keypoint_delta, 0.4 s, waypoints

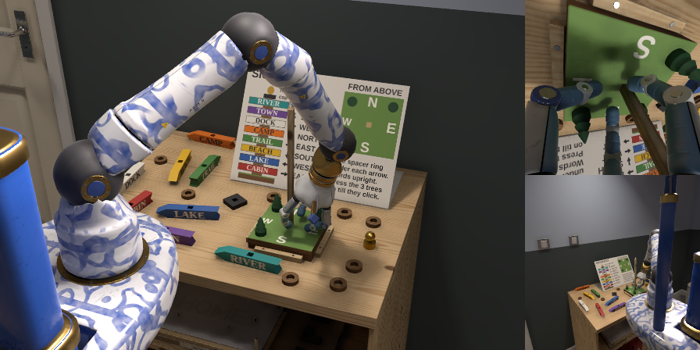R 71 856 1244, -27 92 27, -76 -38 53, 36, tips 0 -21 143, 25 14 147, -24 14 147. Base. Camera 1666, -1 51 86, 100 2 0

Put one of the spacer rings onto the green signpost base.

R498500501514507490486493510t500480504i504502500m496502500 B500500500
